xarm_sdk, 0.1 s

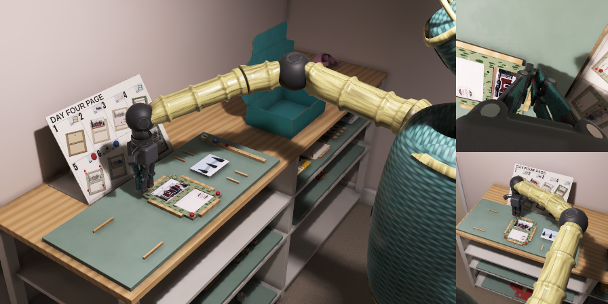R 896 79 68, 0 0 -100, 100 -2 0, 8. Camera -69 1143 1044, 45 -73 -52, -84 -54 3
arm.set_servo_cartesian([896.4, 78.9, 68.0, -179.9, -0.1, 88.8])
arm.set_gripper_position(57)

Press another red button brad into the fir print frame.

arm.set_servo_cartesian([896.2, 79.6, 64.3, -180.1, -0.1, 88.8])
arm.set_gripper_position(0)
